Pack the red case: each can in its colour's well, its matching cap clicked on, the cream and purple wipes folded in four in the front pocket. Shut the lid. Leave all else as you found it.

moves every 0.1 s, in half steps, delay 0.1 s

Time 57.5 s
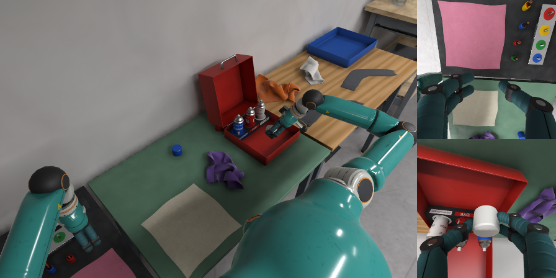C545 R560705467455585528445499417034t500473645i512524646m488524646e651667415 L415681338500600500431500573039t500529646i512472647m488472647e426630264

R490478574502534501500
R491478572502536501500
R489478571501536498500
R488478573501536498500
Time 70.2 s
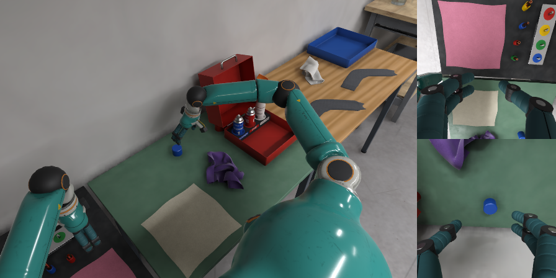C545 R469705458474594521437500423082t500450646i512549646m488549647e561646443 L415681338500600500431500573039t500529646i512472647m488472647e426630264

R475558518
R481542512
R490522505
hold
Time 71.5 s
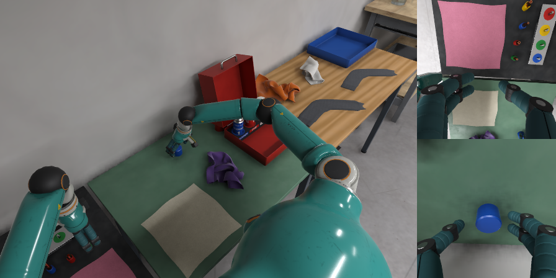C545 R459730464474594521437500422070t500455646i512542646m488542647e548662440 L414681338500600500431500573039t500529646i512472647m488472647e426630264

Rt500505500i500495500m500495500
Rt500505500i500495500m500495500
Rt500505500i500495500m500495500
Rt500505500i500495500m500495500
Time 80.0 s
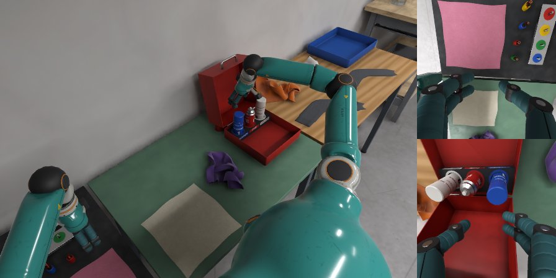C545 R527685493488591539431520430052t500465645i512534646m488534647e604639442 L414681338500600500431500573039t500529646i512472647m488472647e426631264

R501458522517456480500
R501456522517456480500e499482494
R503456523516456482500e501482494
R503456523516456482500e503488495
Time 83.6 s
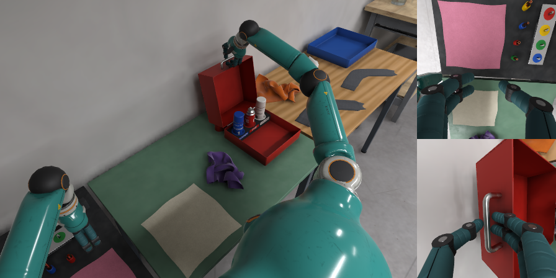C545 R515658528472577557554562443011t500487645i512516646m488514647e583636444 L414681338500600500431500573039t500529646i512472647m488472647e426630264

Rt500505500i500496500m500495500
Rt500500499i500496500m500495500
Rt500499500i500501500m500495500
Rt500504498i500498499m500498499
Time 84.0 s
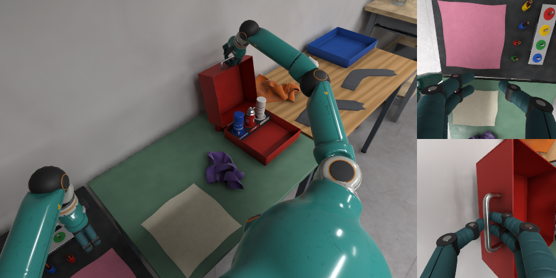C545 R515658528472577557554562443003t500491646i512513647m488509647e583636444 L414681338500600500431500573039t500529646i512472647m488472647e426630264

Rt500510497i500495498m500496498
R502498497t500514494i500491497m500493496
R515492483499498502500t500513494i500491497m500492496
R530486467498498503500i500490496m500492496
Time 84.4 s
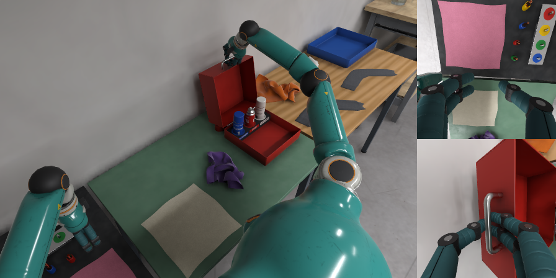C545 R516658527472577557554562443000t500496644i512510646m488505646e583636444 L414681338500600500431500573039t500529646i512472647m488472647e426630264

R550482446497496505500t500507497
R563482431497496505500e606488476
R570484424497494505500t500508496i500494497
R572492420494494506500
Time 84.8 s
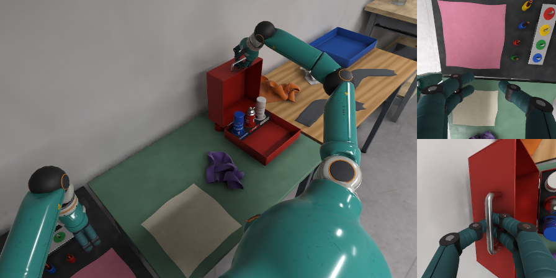C545 R527655515467577555553563443000t500498643i512508645m488505645e601635441 L414681338500600500431500573039t500529646i512472647m488472647e426630264

R574500418494494506500m500493497
R572508420496494507500
R570516421496494507500
R570522421497494505500
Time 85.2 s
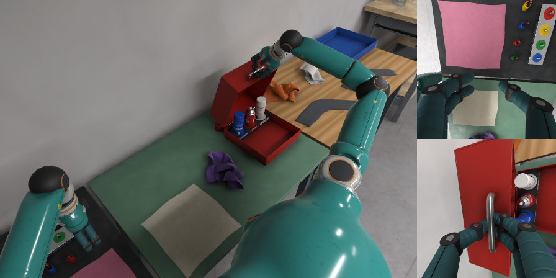C545 R543657498462577551552564444000t500499643i512509645m488506646e624636432 L414681338500600500431500573039t500529646i512472647m488472647e426631264

R569530422495494504500i500493498
R568538424494494506500m500491496e577518425
R564548429494494506500i500494498e571526422
R560558433496494507500m500490496
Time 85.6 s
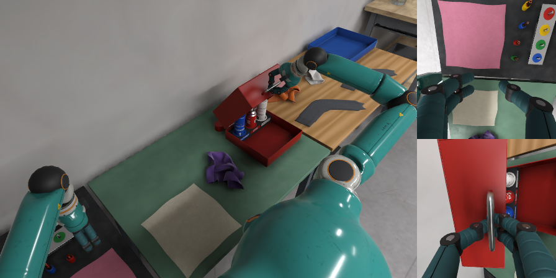C545 R558666482456576548552565444000t500499643i512508645m488506646e643639416 L414681338500600500431500573039t500529646i512472647m488472647e426630264

R557568438495494504500
R553576444495494504500i500494497
R549582448495494504500t500507497e537524424
R543582453495494504500e528526435
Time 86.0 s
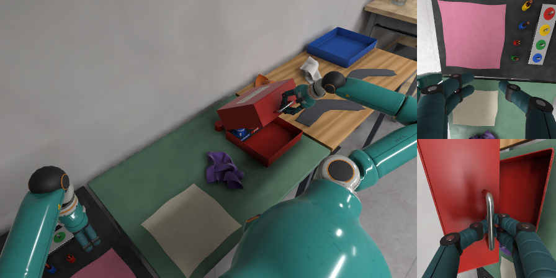C545 R570682469451575544552566445000t500499643i512507645m488505646e655644397 L414681338500600500431500573039t500529646i512472647m488472647e426631264

R532566468495496504500m500492496e517514454
R521546480496496502500t500508496e503476469
R516538486i500494498m500491496e488430478
R516536486500498500500e475410487
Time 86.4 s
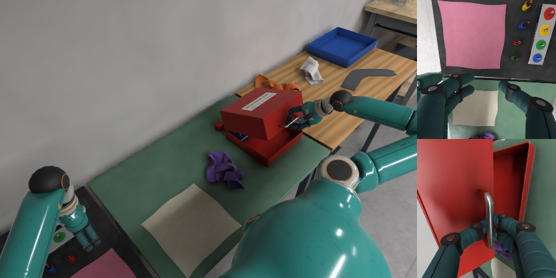C545 R575695463447575541551566445000t500499643i512507645m488505646e659645386 L414681338500600500431500573039t500529646i512472647m488472647e426631264

R517542487499498502500e479436496
R517548487e490478501
R516546489497498501500e498504503
R511536493497498501500
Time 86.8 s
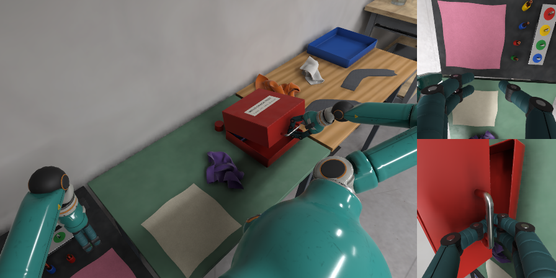C545 R578705460446574540551567446000t500499643i512506645m488505646e656632384 L414681338500600500431500573039t500529646i512472647m488472647e426630264

R510530495499498502500
R509528496499498502500
R508524498
R507520497
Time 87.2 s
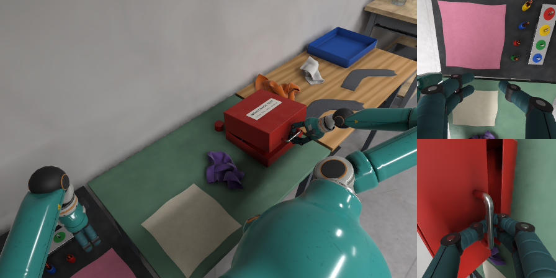C545 R579711459444573538551567446000t500499643i512506645m488505646e656633385 L414681338500600500431500573039t500529646i512472647m488472647e426631264

R507518497498498499500
R506518499
R506518499
R506516499
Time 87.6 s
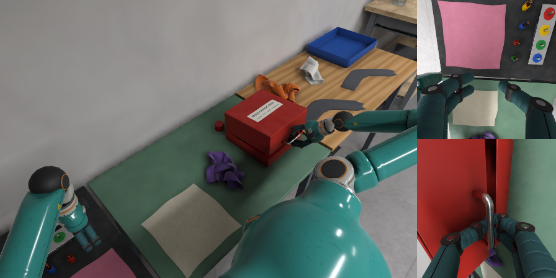C545 R579714458443573538551567446000t500499643i512506645m488505646e656634386 L414681338500600500431500573039t500529646i512472647m488472647e426631264

R506516499
R506516499497498501500
R506516499
R506516499
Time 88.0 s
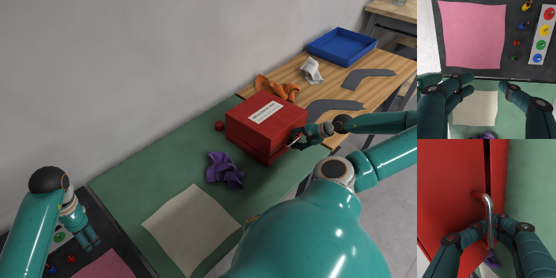C545 R580717458442573537551567446000t500499643i512506645m488505646e656635388 L414681338500600500431500573039t500529646i512472647m488472647e426631264

R504512500
hold
hold
hold
Re507514497
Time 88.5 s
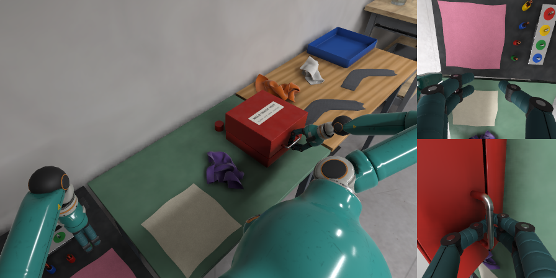C545 R580719458442573537551567446000t500499643i512506645m488505646e656636388 L414681338500600500431500573039t500529646i512472647m488472647e426631264

Re510526492
R503502499500500500500e512530488
Re510532487
hold
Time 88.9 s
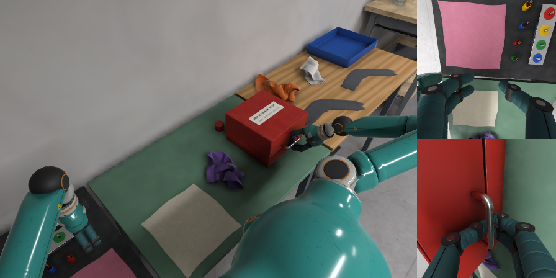C545 R580719458442573537551567446000t500499643i512506645m488505646e658640387 L414681338500600500431500573039t500529646i512472647m488472647e426631264

hold
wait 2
R502502501t500503498i500497499m500494497
Rt500497501i500501501m500499500
Rt500490501i500508501m500506500
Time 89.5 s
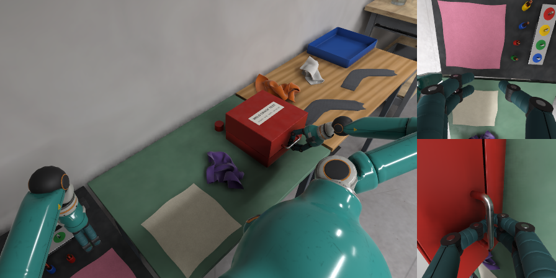C545 R580719458442573537551567446000t500499643i512506645m488505646e659643386 L414681338500600500431500573039t500529646i512472647m488472647e426631264

Rt500484502i500513501m500512500
Ri500510501m500512500
Rm500510500
Rt500491502i500501500m500504500
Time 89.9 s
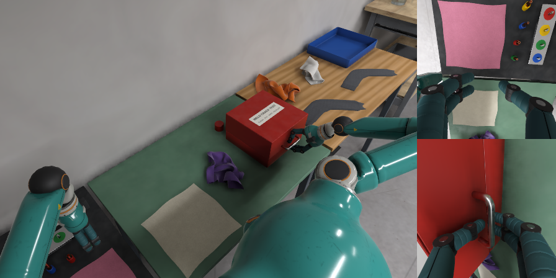C545 R581719458443573537551567446012t500488644i512517646m488516646e659643386 L415681338500600500431500573039t500529646i512472647m488472647e426631264

Rt500491502m500501500
Rt500490502m500499500
Rt500489503
R496498502t500488503m500499500
Rt500488503
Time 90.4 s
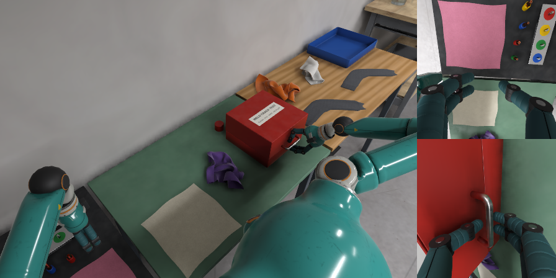C545 R581719457443574536551567445015t500486644i512517646m488518647e659643386 L415681338500600500431500573039t500529646i512472647m488472647e426631264

R498494503498500499500t500488503
R508480498493498493500t500488503
R520466491487498487500e491460492
R526456481479498480500t500492502e479432496
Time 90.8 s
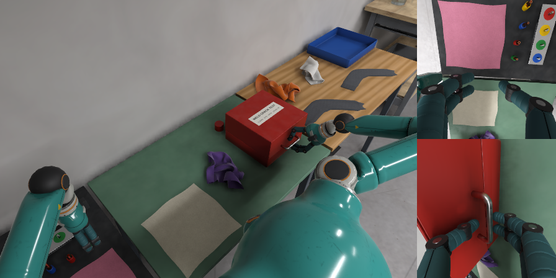C545 R582717457445577533553563443024t500477646i512518647m488518647e659642385 L415681338500600500431500573039t500529646i512472647m488472647e426631264

R527454475472498473500t500505498i500497499m500498499e472430504
R523450474468500468500t500514496i500494498m500494498
R516444477465502465500t500507499i500501500m500500501
R505432489470502458500t500503499i500499500m500499500
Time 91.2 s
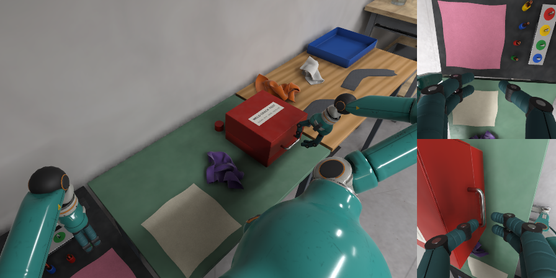C545 R589706451463592515564537433016t500481644i512514645m488515645e654628385 L414681338500600500431500573039t500529646i512472647m488472647e426631264

R486422503476502455500t500505498i500497499m500496499e465484572
R457424521485500460500t500500501i500502501m500502500e460504600
R431434535491494469500e450524620
R413456538496480479500t500497502e443544624
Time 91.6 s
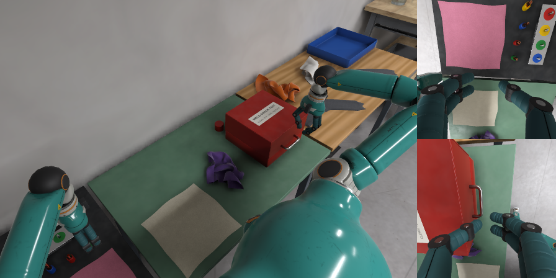C545 R584690452493600501571506430014t500484644i512515646m488515646e646625400 L414681338500600500431500573039t500529646i512472647m488472647e426631264

R402476534499466490500
R399484532499460497500
R402490529500460500500
R421496522500466500500
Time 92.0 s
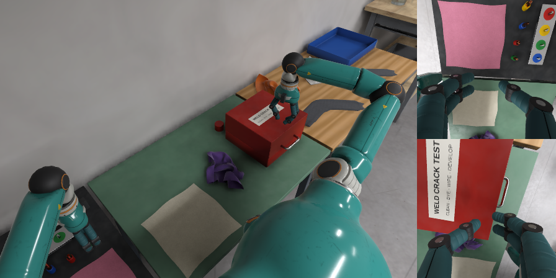C545 R563684459500600500586500449019t500482646i512517647m488517646e633636425 L415681338500600500431500573039t500529646i512472647m488472647e426631264

R444498515500476500500
R472498507502488501500
hold
hold
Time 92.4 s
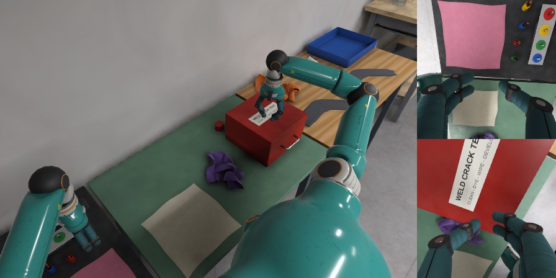C545 R553684462500600500593500463019t500482646i512517647m488517646e621645436 L414681338500600500431500573039t500529646i512472647m488472647e426631264

hold
B501499500
B507494501
B517487501
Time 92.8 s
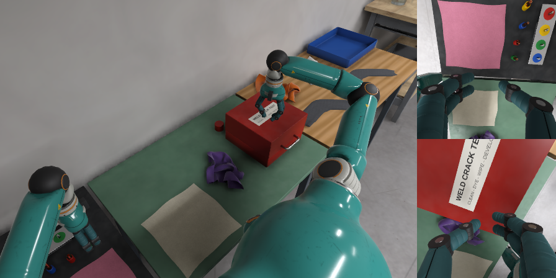C545 R553684462500600500593500463019t500482646i512517647m488517646e622644436 L414681338500600500431500573039t500529646i512472647m488472647e426631264

B523482502
R498506511498500499500 B522482502
B514488501
hold
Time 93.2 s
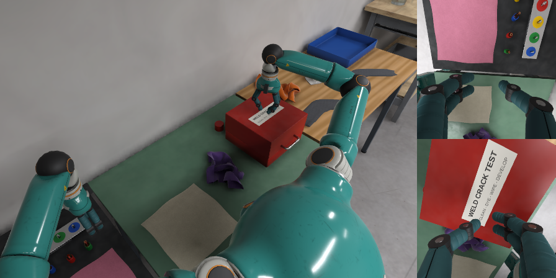C545 R551685476501600500593499463019t500482646i512517647m488517646e620645449 L413681351500600499431501572039t500529646i512472647m488472647e425631276

hold
hold
hold
hold
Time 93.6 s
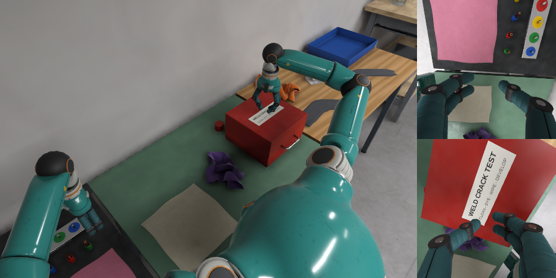C545 R552683474500600500593500463019t500482646i512517647m488517646e620645448 L413681349500600500431500572039t500529646i512472647m488472647e425631276

hold
hold
R482500503500486500500t500496500i500504500m500504500
R459502510500470500500t500487500i500513500m500512500
